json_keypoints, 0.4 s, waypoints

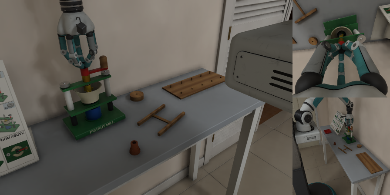R 616 293 1076, 0 0 -100, 88 48 0, 16, tips 0 -14 146, 15 -5 145, 10 14 146, -9 14 146, -14 -4 146. Base. Camera -6 458 1288, 74 -46 -49, -55 -83 -4
{"arm": {"points": [616.1, 292.7, 1196.2, 600.4, 284.4, 1076.2, 631.8, 301.5, 1076.2], "thumb": [0.0, -14.1, 145.8], "index": [14.7, -5.0, 145.5], "middle": [9.8, 13.9, 145.7], "ring": [-9.3, 13.6, 145.8], "little": [-14.2, -3.8, 146.1]}, "base": [0.0, 0.0, 0.000]}

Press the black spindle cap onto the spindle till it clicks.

{"arm": {"points": [616.4, 293.6, 1197.0, 606.6, 288.7, 1077.0, 625.1, 298.8, 1076.9], "thumb": [0.0, -2.1, 138.8], "index": [-2.3, 1.0, 135.4], "middle": [-1.2, -1.1, 134.7], "ring": [1.7, -2.6, 134.7], "little": [3.8, 1.2, 135.1]}, "base": [0.0, 0.1, 0.000]}
